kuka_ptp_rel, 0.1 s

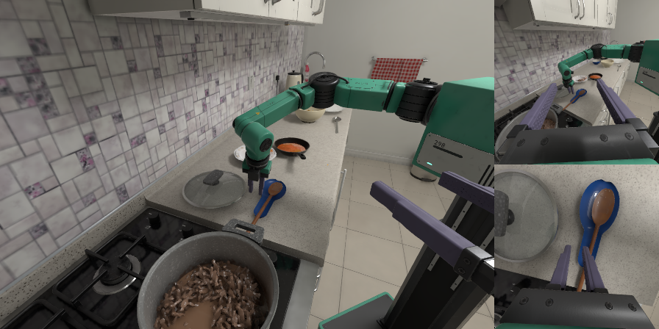R joints 96 56 -111 71 -96 85 145, 472 -361 76, -10 -28 -95, -79 61 -10, 22. L joints 52 40 -13 90 134 -89 132, 471 92 390, -15 -99 -7, -99 15 0, 80. Torso joints 852. Camera 719 218 540, -30 -81 -50, -93 36 -1

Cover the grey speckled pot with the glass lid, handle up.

R: PTP_REL {A1 0.29, A2 5.95, A3 0.99, A4 3.30, A5 -0.80, A6 -5.66, A7 -4.96}
L: PTP_REL {A1 0.07, A2 -0.06, A3 -0.03, A4 -0.20, A5 -0.03, A6 -0.09, A7 -0.06}
